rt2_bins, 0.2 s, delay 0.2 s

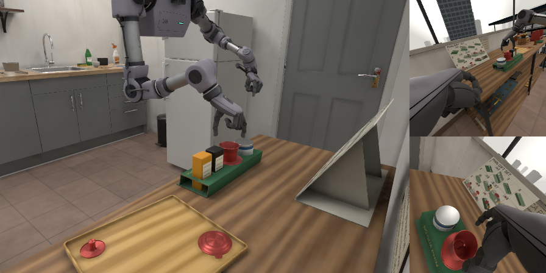R 453 -234 143, 0 0 -100, 95 32 0, 53, tips 15 0 124, 25 92 125, 5 44 74, -11 40 66, -27 38 59. L 330 331 167, -13 -43 -89, -80 57 -16, 0, tips 33 -78 95, 26 -111 121, 5 -40 64, -11 -38 59, -27 -36 55. Base. Camera 754 -1034 435, -42 84 -34, 89 45 3

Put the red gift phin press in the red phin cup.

0 128 128 128 128 128 128 110 128 126 128 128 130 128 128 128 128 128 128 128 128 128 128 128 128 128 128 128 128 255 128 128 128 128 128 128 128 128 128 128 128 128 128 128 128 128 128 128
